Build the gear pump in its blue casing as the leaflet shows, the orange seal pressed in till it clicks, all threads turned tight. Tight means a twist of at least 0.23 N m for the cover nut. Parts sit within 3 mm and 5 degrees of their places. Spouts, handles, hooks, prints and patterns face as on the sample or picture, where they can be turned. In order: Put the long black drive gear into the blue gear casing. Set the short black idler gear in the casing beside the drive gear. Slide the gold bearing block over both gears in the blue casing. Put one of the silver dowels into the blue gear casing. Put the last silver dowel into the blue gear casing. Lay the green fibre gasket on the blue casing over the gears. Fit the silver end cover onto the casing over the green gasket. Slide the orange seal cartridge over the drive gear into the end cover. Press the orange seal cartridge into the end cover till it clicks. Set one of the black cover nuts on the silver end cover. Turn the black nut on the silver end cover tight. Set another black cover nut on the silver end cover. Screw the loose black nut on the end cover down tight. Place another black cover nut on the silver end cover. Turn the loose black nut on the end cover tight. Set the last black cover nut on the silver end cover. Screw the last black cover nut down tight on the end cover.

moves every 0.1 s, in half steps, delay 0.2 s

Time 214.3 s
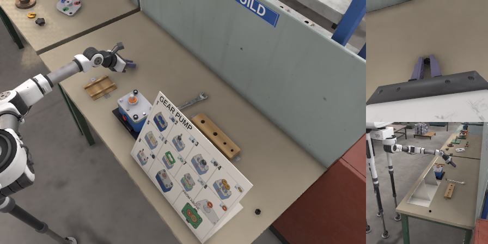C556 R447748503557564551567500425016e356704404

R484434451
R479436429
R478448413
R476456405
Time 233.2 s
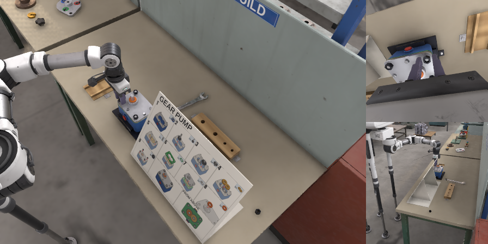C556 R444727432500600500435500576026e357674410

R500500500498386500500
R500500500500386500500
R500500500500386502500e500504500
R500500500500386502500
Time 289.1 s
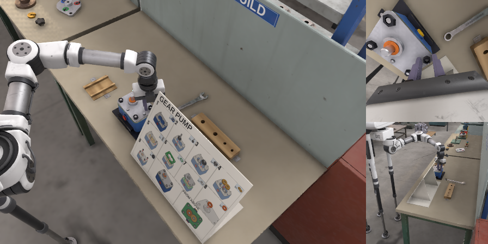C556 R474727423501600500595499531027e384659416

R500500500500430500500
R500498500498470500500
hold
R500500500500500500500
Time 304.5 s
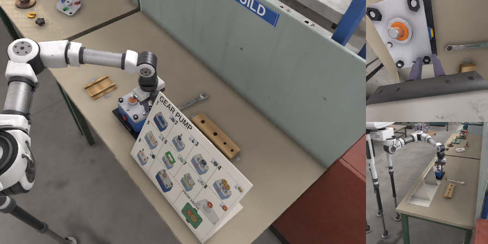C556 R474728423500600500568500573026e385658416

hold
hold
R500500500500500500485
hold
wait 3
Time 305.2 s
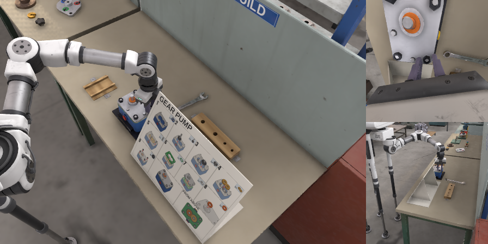C556 R474728423500600500551500586026e385657415

hold
R500500502500508500500
R500500502500546500494
R500500502500586498500
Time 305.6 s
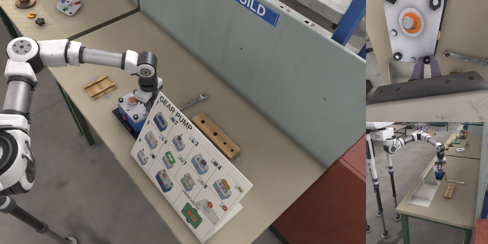C556 R474728423500600500551500586016e385657415

R500500502500608498500
R500500502500614498500e496524504
R502500502498616494500
R502500502494616490500
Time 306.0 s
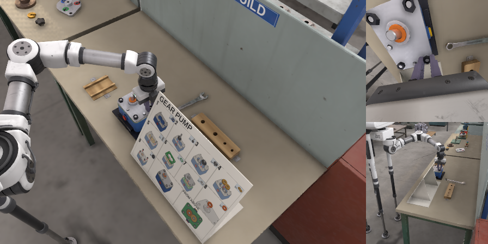C556 R474728423500600500586500551016e385659416

R502500502494614488500
R502498502495614484500
R502496502497614480500
R502496502497614478500
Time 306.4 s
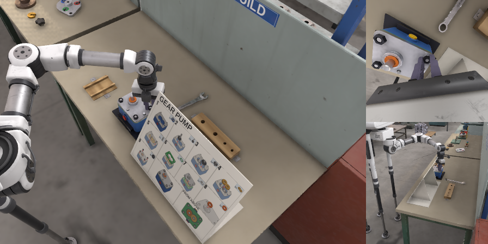C556 R474728423502600496596497473016e383664416

R502496502497614476500
R502494502499614474500
R502494502501614472500
R502496502501614472500
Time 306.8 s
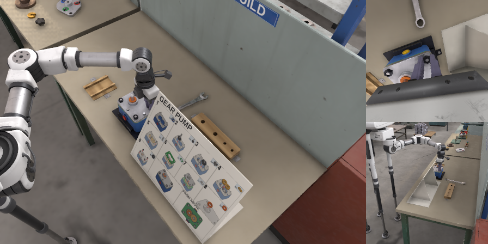C556 R474727423508599490547487413017e380670417

R502496502503612470500
R502498502507612470500
R502498502513610473500
R502500502519610479500
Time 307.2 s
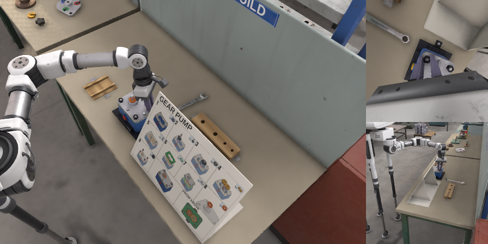C556 R474727423514597482468488406017e377676416

R502500502525612483500
R502500502527610485500
R502500502523600487500
R502500502518586491500
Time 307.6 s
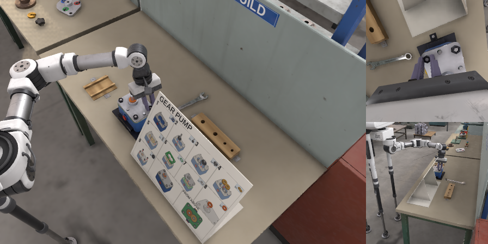C556 R474727422514597482410504457016e378679416

R502500502514566493500
R502500502510548494500
R502500500506528496500
hold
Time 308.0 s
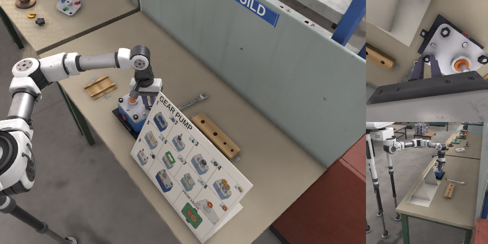C556 R474727423509599487402511515017e380679417

hold
R500500498500504498510
hold
hold
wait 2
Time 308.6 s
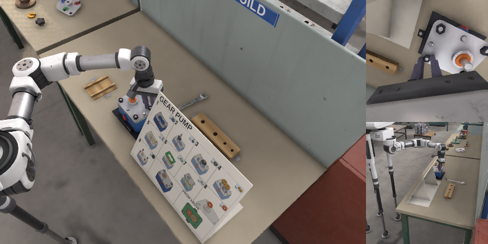C556 R474727423509599489404512526018e380678417

hold
R500498502
R500486502
R500466500
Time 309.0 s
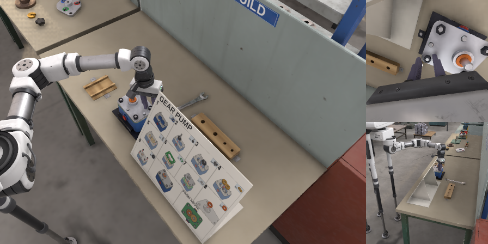C556 R474727423509599488405512528028e380678417

R498440498
R494420496
R481408485
R463410470
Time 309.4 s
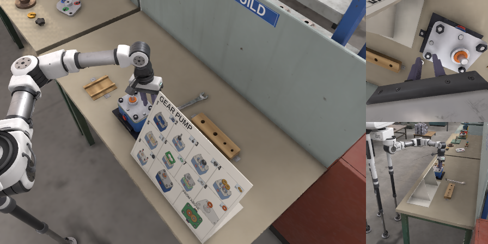C556 R474721423510599488405512528028e380675417

R448418460e458468490
R444430456e451460486
R454450462e457452484
R469468475e467454485
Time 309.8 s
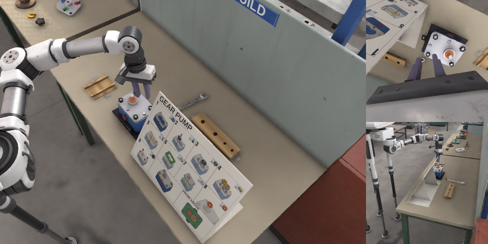C556 R469704419510599489405513528028e375667416

R487486487e484476491
Re498496498
R500500500
hold
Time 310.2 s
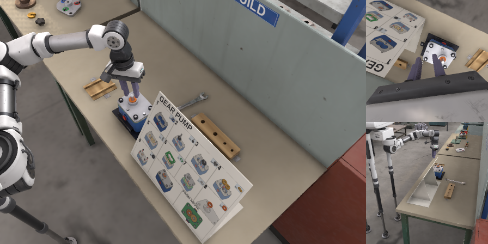C556 R461695412510599489405513528028e368659413

hold
hold
hold
hold
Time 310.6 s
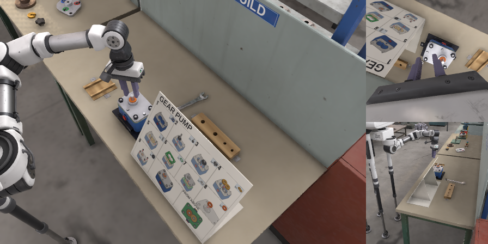C556 R461695412510599488405513528028e368659413

hold
hold
hold
hold
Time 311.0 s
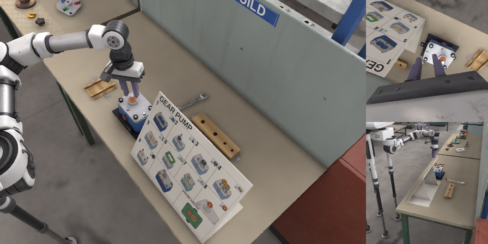C556 R461695412510599488405513528028e368659413

hold
hold
hold
hold
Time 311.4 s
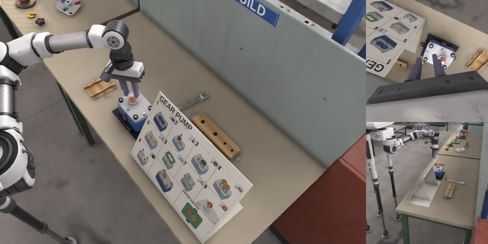C556 R461695412510599488405513528028e368659413

done
